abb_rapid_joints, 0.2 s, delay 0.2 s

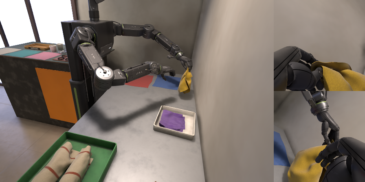R joints 51 38 -65 100 49 -28 13, 580 -20 979, 34 37 -86, 58 64 50, 39, tips 13 14 104, 18 65 105, 3 66 105, -11 66 102, -23 68 92. L joints 91 29 -116 65 0 12 97, 705 87 998, 32 -34 -88, -62 63 -47, 0, tips 18 -56 95, 18 -65 106, 4 -36 103, -11 -38 102, -23 -40 91. Torso joints 768. Base. Camera 612 -1008 1383, -21 85 -48, 97 26 3
T_ROB_R: MoveAbsJ [51.5,37.9,-64.5,99.9,48.8,-27.7,12.8], vmax, fine, tool0;
T_ROB_R: g_MoveTo 39.3;
T_ROB_R: Set_thumb [12.7,13.6,104.1];
T_ROB_R: Set_index [17.6,65.1,104.8];
T_ROB_R: Set_middle [3.4,65.9,105.0];
T_ROB_R: Set_ring [-10.5,66.2,102.2];
T_ROB_R: Set_little [-23.4,67.8,92.1];
T_ROB_L: MoveAbsJ [90.8,29.4,-116.2,64.8,0.2,12.2,96.8], vmax, fine, tool0;
T_ROB_L: g_MoveTo 0.0;
T_ROB_L: Set_thumb [17.9,-55.7,95.2];
T_ROB_L: Set_index [17.8,-65.5,105.9];
T_ROB_L: Set_middle [4.4,-35.6,103.1];
T_ROB_L: Set_ring [-11.0,-38.1,101.7];
T_ROB_L: Set_little [-23.2,-39.7,91.3];
Set_torso [767.6];
Set_base [0.0,0.0,0.0];

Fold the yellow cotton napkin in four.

T_ROB_R: MoveAbsJ [51.0,37.7,-64.6,99.5,48.7,-27.2,12.5], vmax, fine, tool0;
T_ROB_R: g_MoveTo 39.1;
T_ROB_R: Set_thumb [12.8,13.9,104.1];
T_ROB_R: Set_index [17.6,64.7,104.8];
T_ROB_R: Set_middle [3.4,65.6,105.0];
T_ROB_R: Set_little [-23.4,67.9,92.1];
T_ROB_L: MoveAbsJ [89.9,29.2,-115.9,64.2,1.0,12.3,95.5], vmax, fine, tool0;
T_ROB_L: Set_thumb [15.7,-59.5,92.7];
T_ROB_L: Set_index [17.7,-59.8,105.2];
T_ROB_L: Set_middle [4.3,-33.2,101.8];
T_ROB_L: Set_ring [-10.9,-38.8,101.6];
T_ROB_L: Set_little [-23.2,-39.6,91.2];
Set_torso [779.1];
Set_base [0.0,0.1,0.0];
